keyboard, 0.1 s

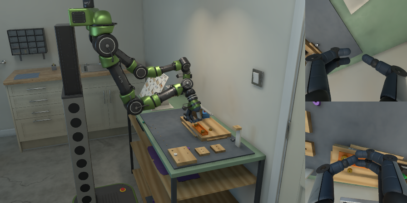R 230 677 1478, 0 100 0, -58 0 82, 0, tips 0 -5 129, 12 7 130, -12 4 131. L 249 632 2000, -1 100 -8, 37 7 93, 24, tips 0 22 130, 12 -20 131, -12 -20 130. Base. Camera 778, -1 34 94, 100 3 0

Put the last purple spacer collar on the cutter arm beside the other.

R> a3 f3 s10 e1 z4 thumb 0 -9 0 index 0 6 0 middle 0 9 0
